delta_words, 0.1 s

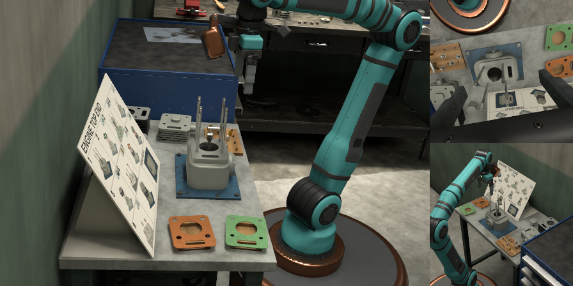R 108 425 1197, 0 100 0, 15 0 -99, 110. Camera 728, 4 45 89, 100 -9 0

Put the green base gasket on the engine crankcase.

R up 4 near 6 ccw 1 tipleft 1
